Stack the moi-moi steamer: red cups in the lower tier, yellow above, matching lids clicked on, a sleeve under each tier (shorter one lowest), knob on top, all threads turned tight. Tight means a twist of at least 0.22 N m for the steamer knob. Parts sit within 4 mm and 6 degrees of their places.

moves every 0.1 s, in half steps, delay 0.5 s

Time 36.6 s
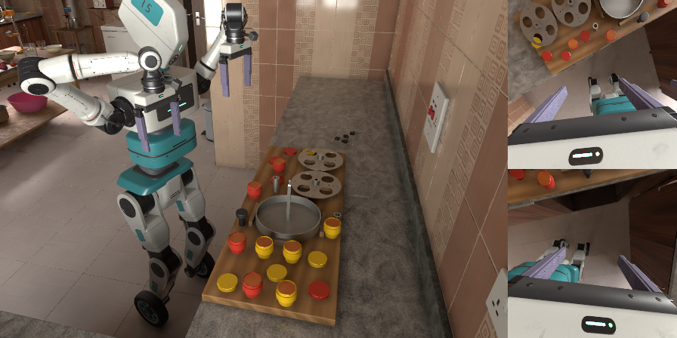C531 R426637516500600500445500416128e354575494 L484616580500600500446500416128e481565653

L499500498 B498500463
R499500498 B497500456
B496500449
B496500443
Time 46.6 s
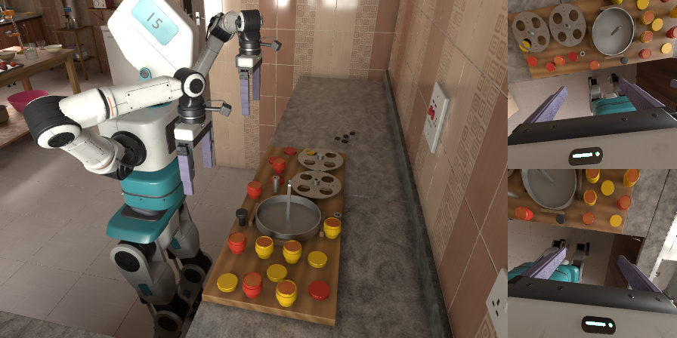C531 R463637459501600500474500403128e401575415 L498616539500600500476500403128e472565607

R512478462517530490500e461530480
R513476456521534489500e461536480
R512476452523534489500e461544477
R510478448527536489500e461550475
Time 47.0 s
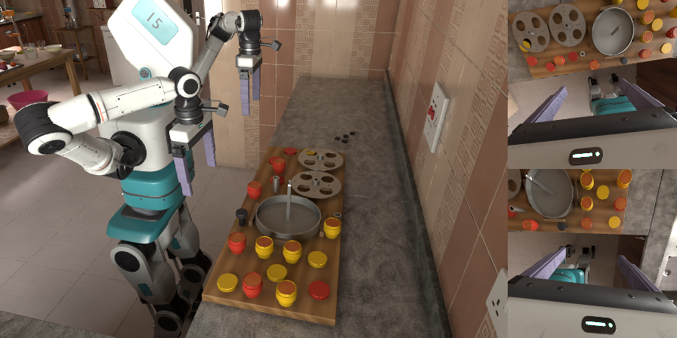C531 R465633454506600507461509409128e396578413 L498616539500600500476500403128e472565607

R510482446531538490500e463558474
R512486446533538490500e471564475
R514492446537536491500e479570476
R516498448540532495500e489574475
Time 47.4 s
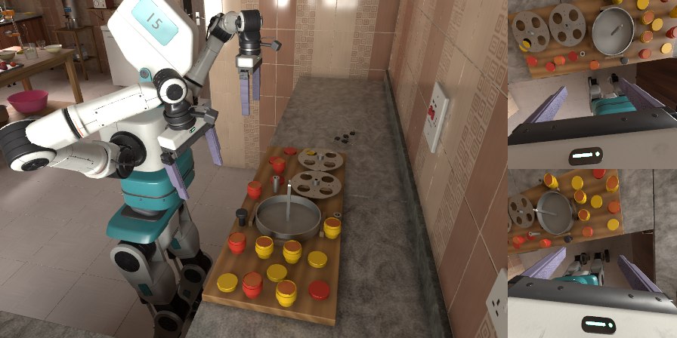C531 R467628445518596521441527424128e388587408 L498616539500600500476500403128e472565607

R521506453542530499500e501576476
R528512462544526501500e510576479
R535518472545522503500e524578479
R542522483543518507500e538576481
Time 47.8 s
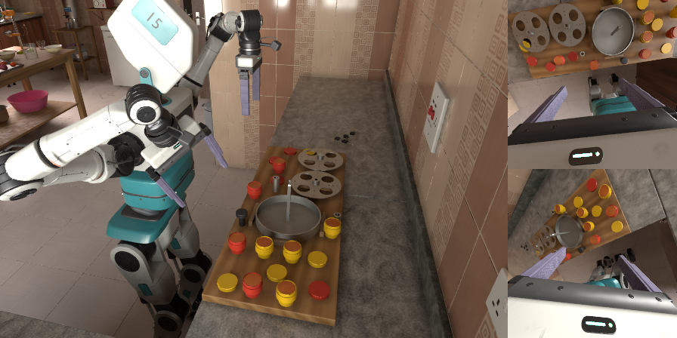C531 R470625433534586538426549454128e381602402 L498616539500600500476500403128e472565607

R550524496544514511500e550572484
R559526509540508513500e569574488
R567522524536504516500e578554493
R573518542530500518500e582534498
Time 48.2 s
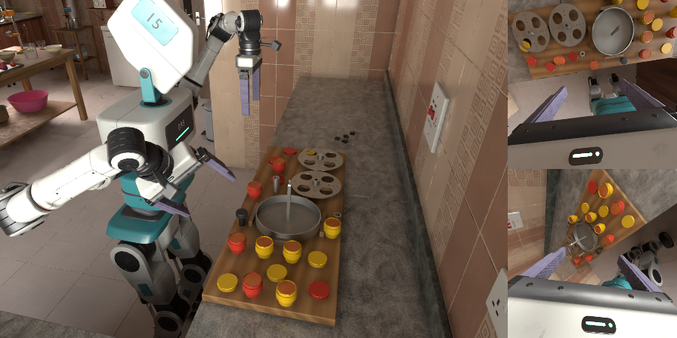C531 R476627424544569557420559489128e383619397 L498616539500600500476500403128e472565607

R575514553525496521500e589522503
R574510566519494522500e598508508
R573506574513492525500e594494515
R570504580507492525500e593482521
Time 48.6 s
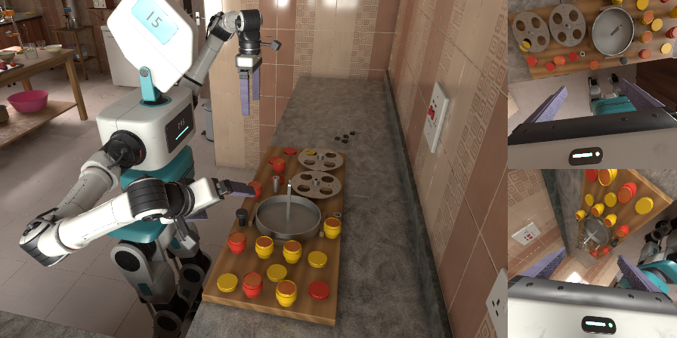C531 R489632426542553574415550513128e398634394 L498616538500600500476500403128e472564607

R571504584501496528500e592470527
R571510584495500529500e591464533
R570516578491506529500e581460537 Le500502502
R567522573487512530500e569456540
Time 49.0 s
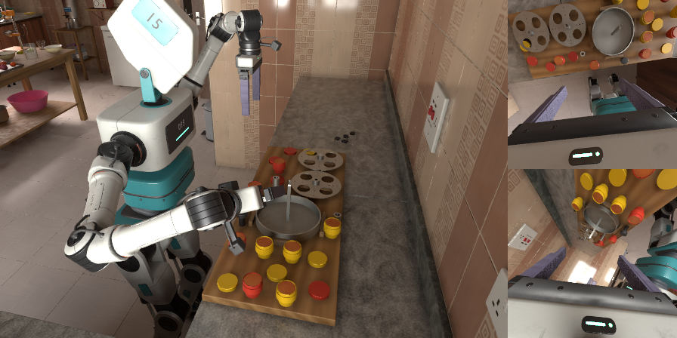C531 R505635440529547583406532514128e420636396 L498616539500600500476500403128e472565607

R564522563483514526500e562448543
R559522553481516522500e558448545
R554518546478518521500e546452547
R551516536478520517500e540448548
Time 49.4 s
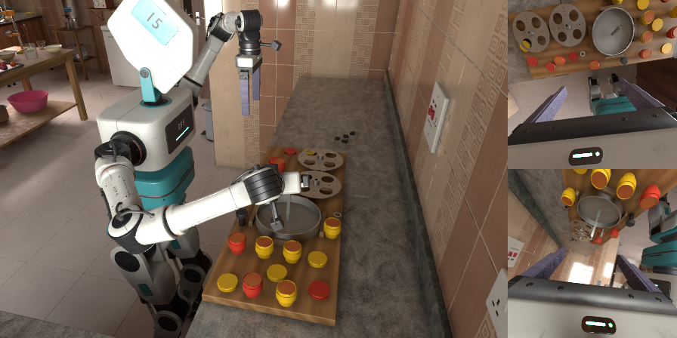C531 R521637458516554583401509513128e440629404 L498616539500600500476500403128e472565607

R547512525477520511500e532448545
R542506517477520507500e527452543
R537500510476520505500e519456540
R533498504478518503500e515458539
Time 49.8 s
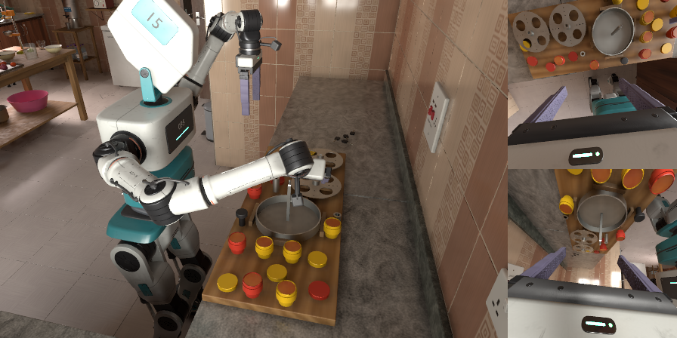C531 R534642471513568572403493524128e454617414 L498616539500600500476500403128e472565607

R530494500480516500500e510462535
R528492499484516500500e508468531
R522492497486514500500e505474528
R518492496488510497500e502480520
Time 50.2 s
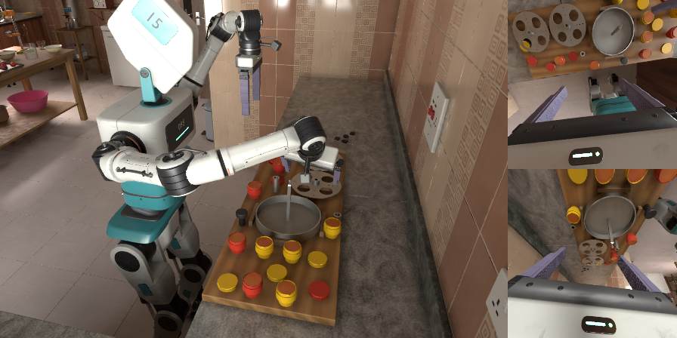C531 R543643475517581557408491539128e460606425 L498616539500600500476500403128e472565607

R514492496492508497500e502484514
R508494497496506498500
hold
hold
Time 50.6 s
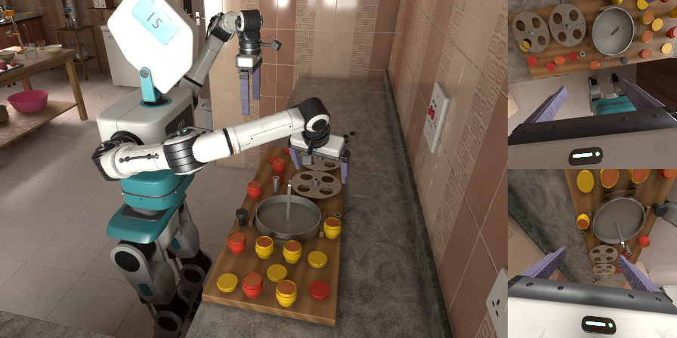C531 R549642475522587543414497551128e462599432 L498616539500600500476500403128e472565607

R504506502 L511508509500498500500
R507514505498502500500 L522520517500496500500
R511524511498506502500 L536534528500492500500
R514532514498508502500 L545542539500490500500
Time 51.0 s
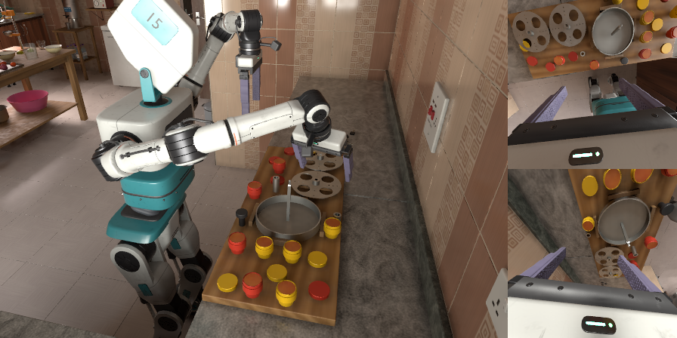C531 R551641475525589539416500554128e463597434 L498616539500600500476500403128e472565607

R516538514496510502500 L558552545500488500500e516524532
R518542518496510502500 L565558551500486500500e516526532
R520544518496510502500 L567560554500486500500e518530532
R520546518496510500500 L567560554500486498500
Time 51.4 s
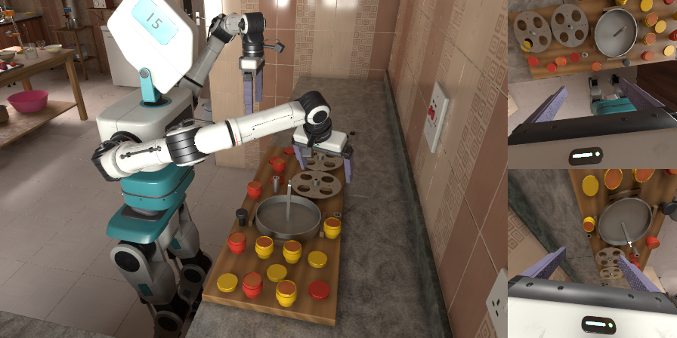C531 R552644476525589537417500556128e464598435 L502620542500600500479500402128e474567610

R518546518496510500500 L567560552502486498500e526542529
R516544516498510502460 L565560553502486498460e532548528
R518544516498510502460 L567562554500486500460e525544525
R518546516496510502460 L567562552500486500460e525546521
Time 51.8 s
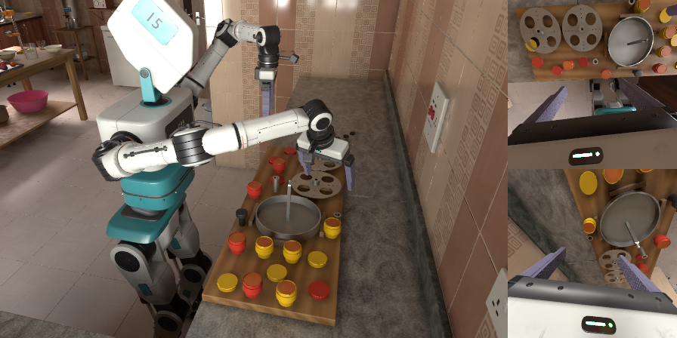C531 R556653479526591533422499562128e467601439 L516633553499600500489500401128e478573617

R518546518496510502500 L565562553502486498460e526550519
R518544518498510502460 L567560552500484498460
R516546516498510502460 L567560552500484498460
R516546514496510502460 L565562553502486498460e523548507
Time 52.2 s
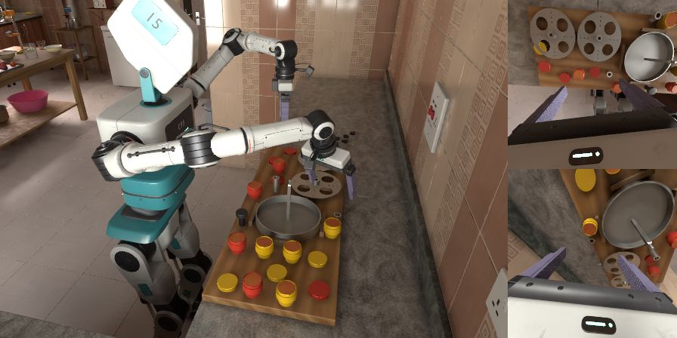C531 R560663483527592529427500568128e470604443 L531646565499600500500500400120e484583624

R516546514496510502460 L565562553502486498460e525548503
R516546514496510502460 L565564553500486500470e522538495
R513542510498510502466 L565564551500486498500
R509536509498508502500 L562564549502486498500
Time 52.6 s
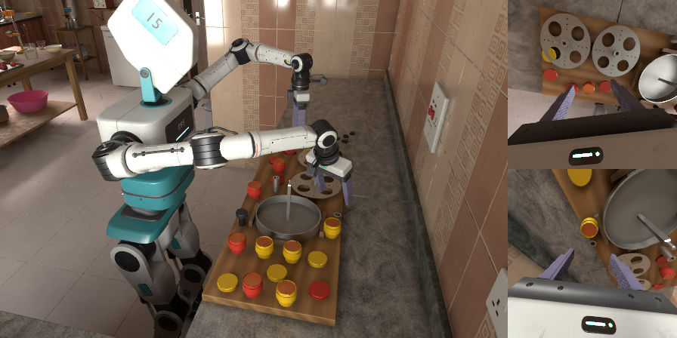C531 R564673487527593525432500574088e474609449 L545660577499600500512500401088e489593626

R507524505 L556556544502488498500
R504516503 L546548535500490498500
R502508500 L533536524
L522524515e511526493
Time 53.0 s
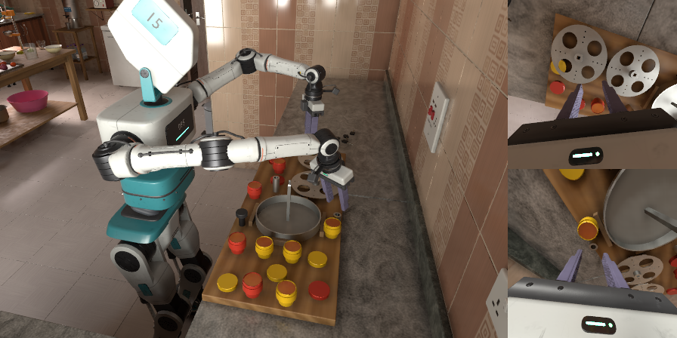C531 R567683490526594521438500578048e477615457 L559674589499600500522500403042e495603626

L513512507
hold
hold
hold
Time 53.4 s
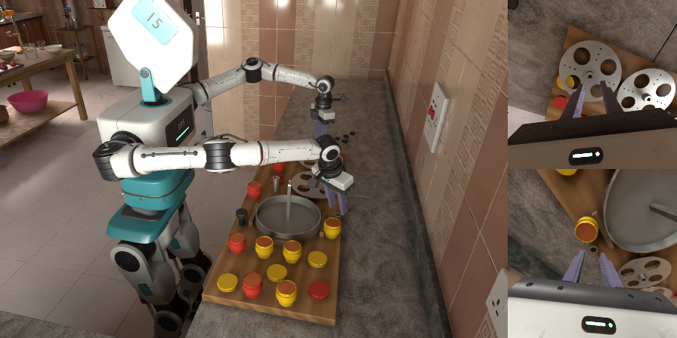C531 R569687491526594520439500579038e478618459 L570685597499600500529500404039e499610621

R498518502
R498534502502502500500
R498538500
R500530500500500500500
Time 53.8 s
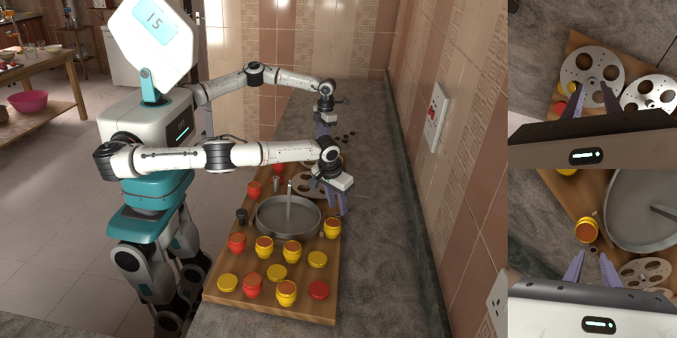C531 R568687491526594520439500579038e478618459 L571687598500600500529500404039e500612621

R500522500
R500512500
R500504500
R500502500
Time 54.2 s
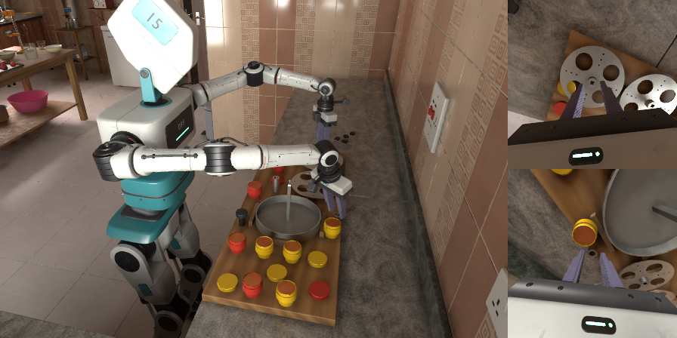C531 R568693491526594521440499580038e478621458 L571687598500600500529500404039e500612621

R500500500500500500463
R500500500
hold
hold
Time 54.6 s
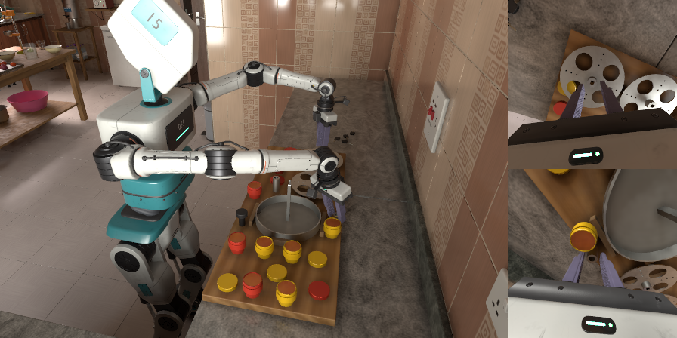C531 R568696491526594520440499580038e478622458 L571687598500600500529500404039e500612621

hold
hold
hold
R500492500
R498482500
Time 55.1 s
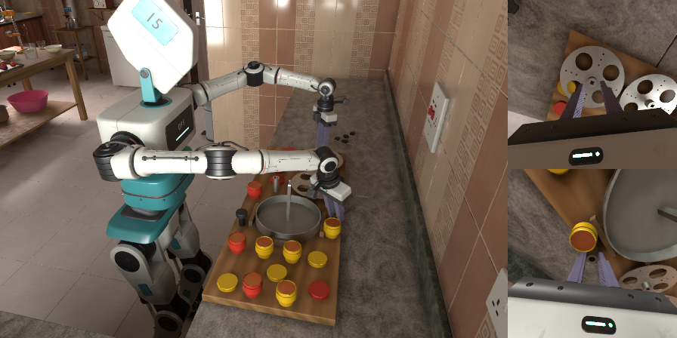C531 R568696491526594520440499580025e478623458 L571687598500600500529500404039e500612621

R494466501500492500500
R486450502500484500500
R472436505500478500500
R461424507500472500500
R447416508500468502500e478442464
R439414509500466502500
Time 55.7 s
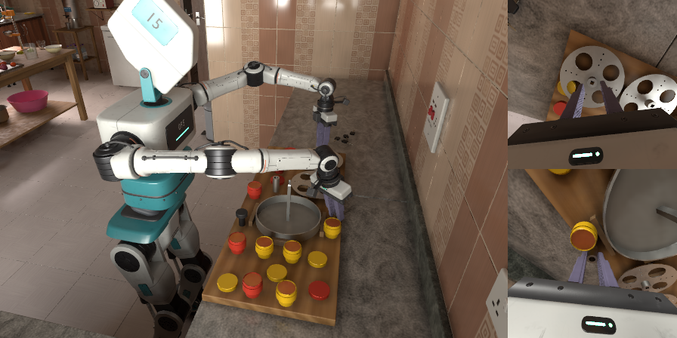C531 R568693491526594520439500579025e478620457 L571687598500600500529500404039e500612621

R434418508500464502500
R431420508500464502500
R425422511502466502500
R423428511502466502500
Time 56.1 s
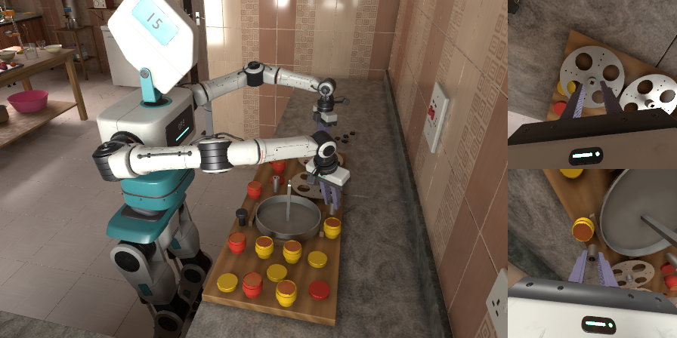C531 R561678492522594525425500567025e474609450 L571687598500600500529500404039e500612621

R427444509500470502500
R434464508500474502500
R450488506500482502500
R468508504500492502500e488494485
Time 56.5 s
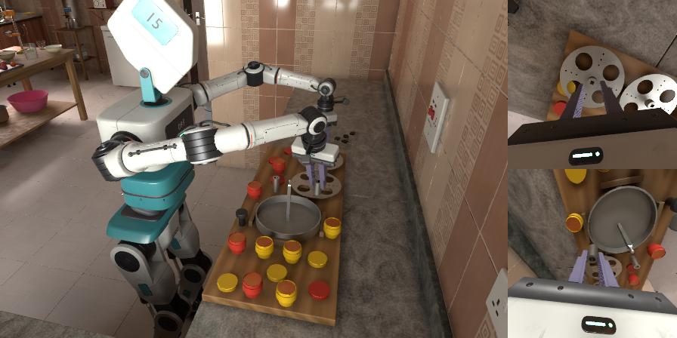C531 R546660494515594529411500545025e467599441 L571687598500600500529500404039e500612621

R484510502
hold
hold
hold
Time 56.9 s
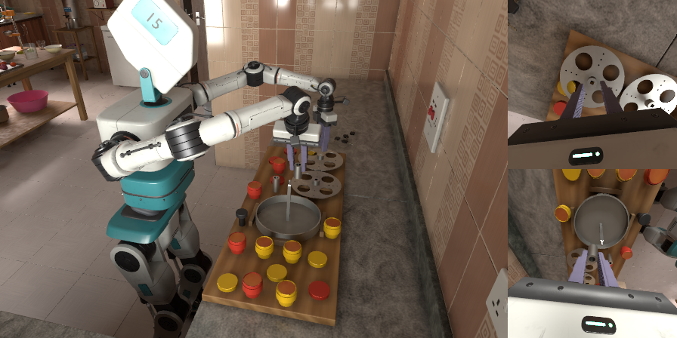C531 R531649496509594532403500525025e461595434 L571687598500600500529500404039e500612621

R500506500 L498514500500498500500
R500514500 L498528502
R500518500 L498538502
R500520500 L500542500
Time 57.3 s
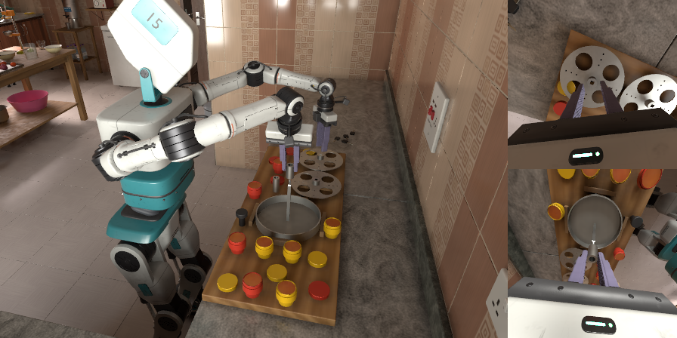C531 R528651496507594532403500523025e460594433 L571687598500600500529500404039e500612621

R500520500 L500538500
R500522500 L500526500
R500522500 L500516500
R500522500 L500508502500500500461
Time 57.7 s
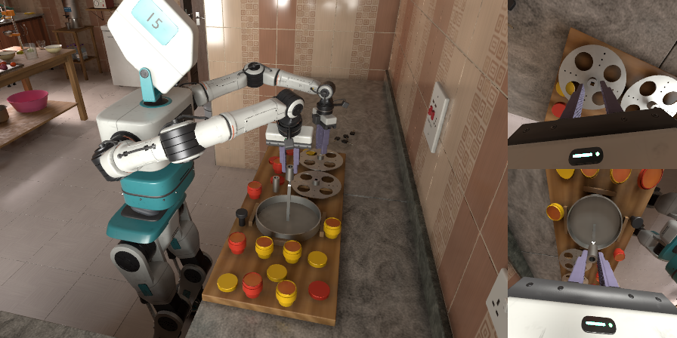C531 R528653496507594532403500523025e461595433 L571692598500600500530500405039e500614621

R500528500
R500540500 L500502500
R500558500
R500572500
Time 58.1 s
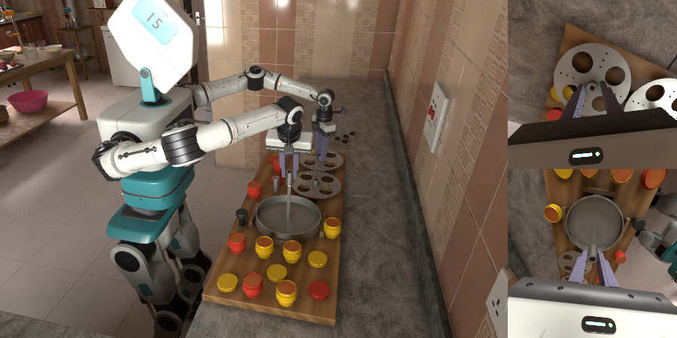C531 R528658496507594532403500523025e461597432 L571699598500600500530500405039e501617621

R500584500e509530495
R500588500e512532499
R500580502e512532501
R500566500 L500498500
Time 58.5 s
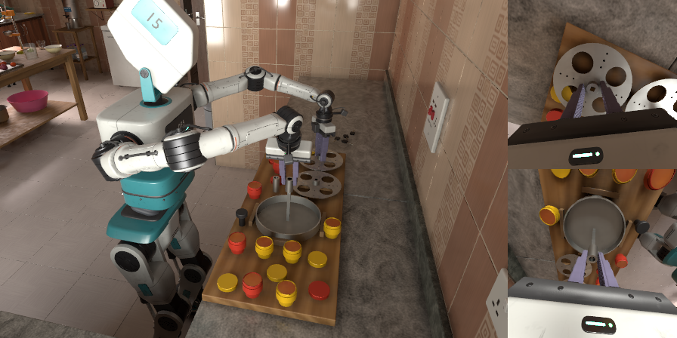C531 R528667496507594532403500523025e462601431 L571699598500600500530500405027e501617621

R500548500 L500494500
R500532500 L500486500
R500518500 L499472494
R500510500500498500514 L497460488
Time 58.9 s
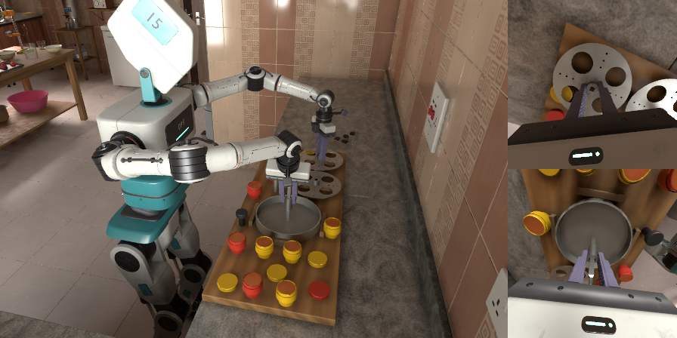C531 R528686497507594533403499523025e465608430 L571699598500600500530500405027e501617622

L489448475
R498500500500500500500 L483444462
L478444450
L475448441
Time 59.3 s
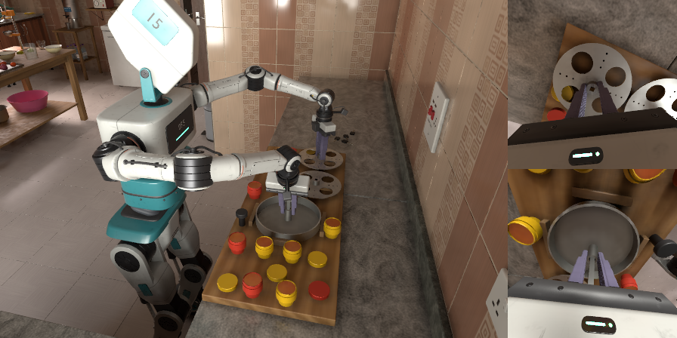C531 R528694497507594533403500523025e466612430 L571696598500600500530500405027e501616622

L474452437
R500498500 L472458435e500470480
R500492500 L472462433e501470476
R500484498 L471462429
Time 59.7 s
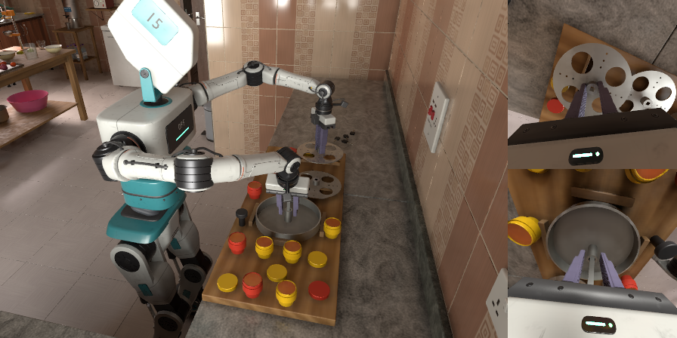C531 R528695497507594533403499522039e466612430 L567685590500600501530500405027e499610621

R501472490496494500500 L471464429
R504466479494486501500 L469468429
R507466459490478501500 L469468429
R511468438486472502500 L469470427
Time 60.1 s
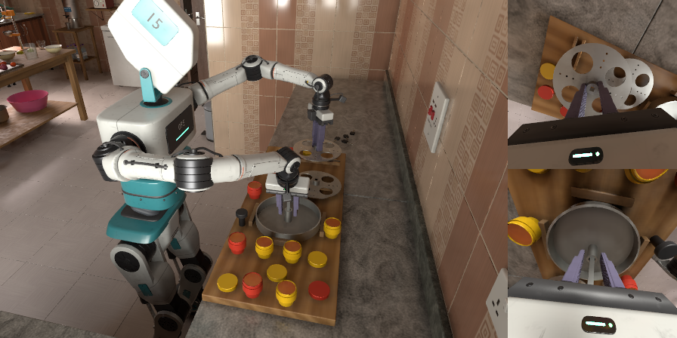C531 R528694497507594533403499522039e466612430 L561675576500600501530501405027e499604617

R513472426484470502500 L469472427
R515480420484468500500 L469474427e503478455
R516484415484466498500 L469476427e500478454
R518488413484466498530 L469476427e500482452
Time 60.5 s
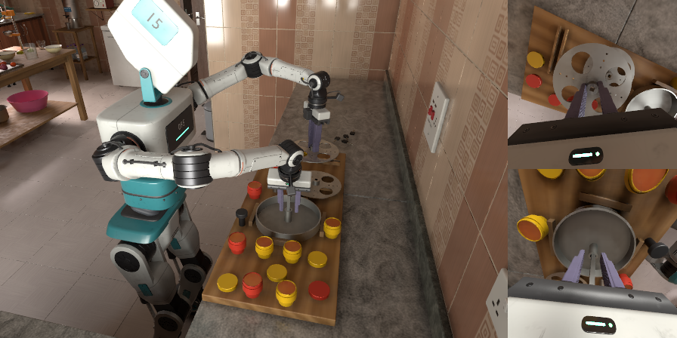C531 R529687491504596529401500513039e465610430 L555668560500600501530501405027e500599611

R518492413484468498500 L469478427e500484450
R518494413483468496500 L471478425
R520496411483466494500 L469480425
R520498413483466492500 L467484425
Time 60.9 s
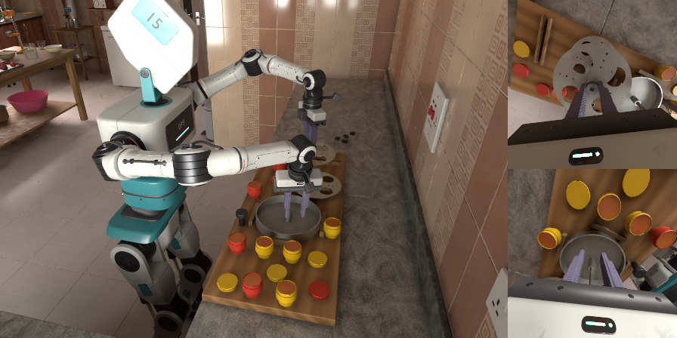C531 R532682474498598518401500488039e465609431 L548662543500600501530501405027e500595601

R520500413485468492500 L469486425
R522502413485468492500 L469488425
R522508413485468492500e490502487 L469492423
R522512419487468490500e490504483 L469496425
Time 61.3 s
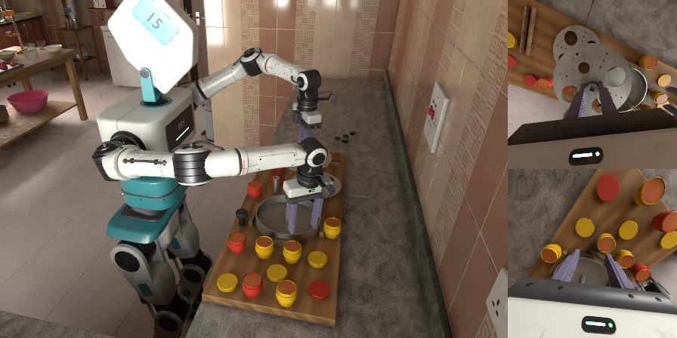C531 R536681454498600505407500463069e465609431 L541658527500600501530501405027e500592590

R520514429489470489500e490506481 L472502433
R515518440491476491500 L477506444
R513518456493484495500 L485510461
R509520471496492497500 L489510477
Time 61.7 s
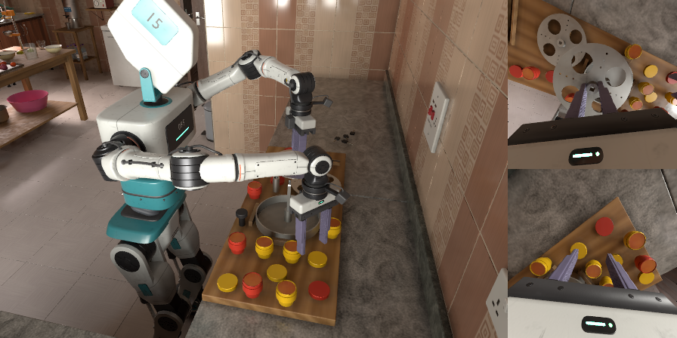C531 R541681435504600494419500441069e464610428 L534655510500600501530501405027e499592576

R505512487 L495506489
R500504496
hold
hold
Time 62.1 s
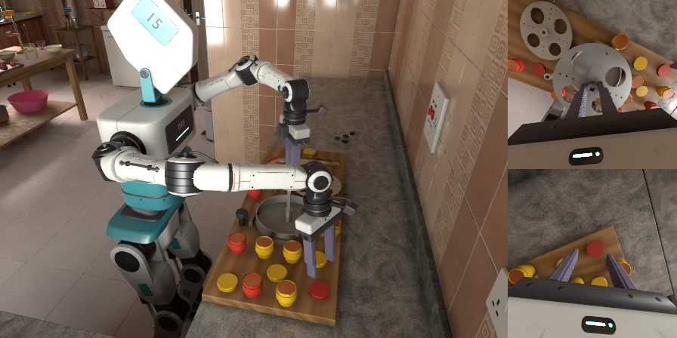C531 R544685422512599489431500427069e462612424 L529657498500600501530501405027e497593565

R498518500 L500504502
R496536500 L498510502
R496552500 L498516502
R500558500 L498518502
R500552500 L500520500
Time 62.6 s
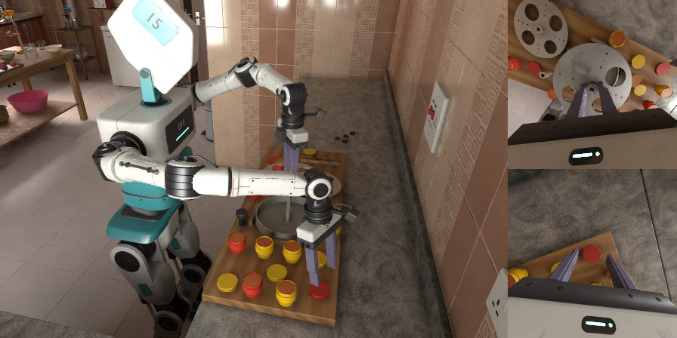C531 R545687420513599489432500426069e462613424 L528658496500600500530500405027e497594564

R500536502 L500520500e502502500
R500520500 L498520500e500500502
R500512500500500500460 L498520500
R500506500500500500460 L500528500
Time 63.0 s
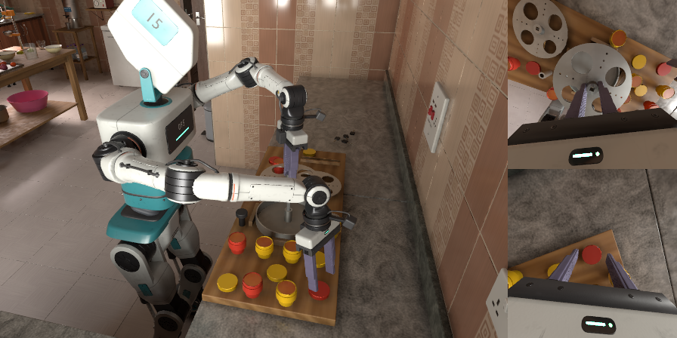C531 R544696420512599489432500426069e462618423 L528661497500600500530500405027e498595565

R500502500500500500460 L502538500
L500554500
R500498500500500500460 L500566502
R500498500500500500490 L500566502
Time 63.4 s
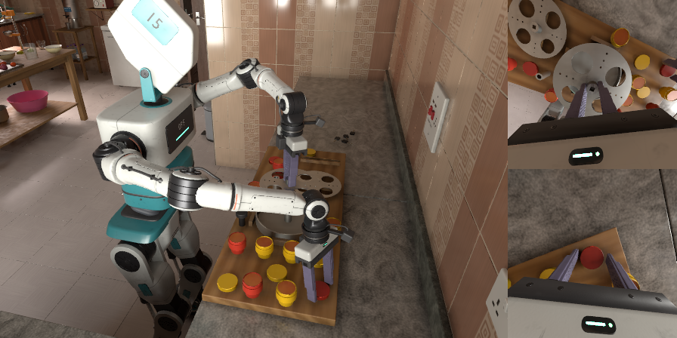C531 R544703420512599489432500427069e463621423 L528665497500600500530500405027e498596565

R500498500500500500490 L500560500
R500500500500500500490 L500546500
R500500500 L500532500
R500496500 L500516500
